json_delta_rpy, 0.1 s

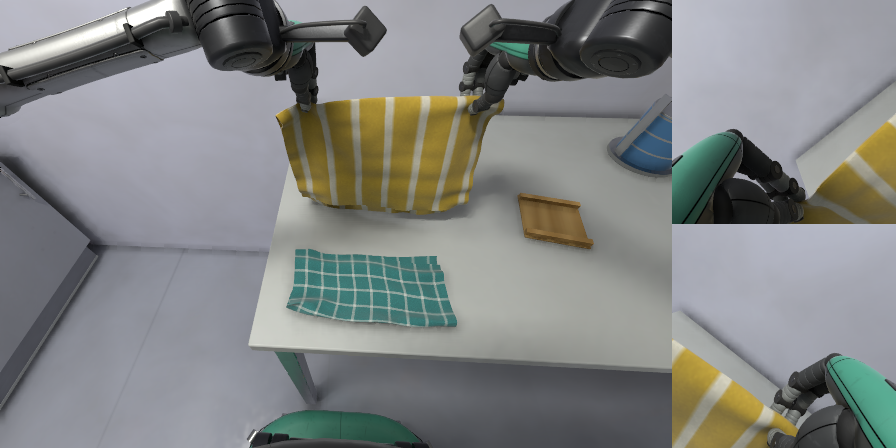R 530 -169 263, 30 2 -95, 95 7 30, 6, tips 15 38 123, 24 59 125, 6 59 124, -10 43 56, -22 42 51. L 531 73 263, 30 -1 -95, -95 7 -30, 0, tips 17 -40 126, 26 -50 126, 8 -49 126, -10 -43 56, -22 -42 51. Base. Head 3 46. Camera 124 4 489, 62 4 -79, 5 -100 -1

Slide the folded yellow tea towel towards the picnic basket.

{"right": {"grip": 0.00}, "left": {"position": {"x": -0.4, "y": -0.1, "z": 0.0}}}
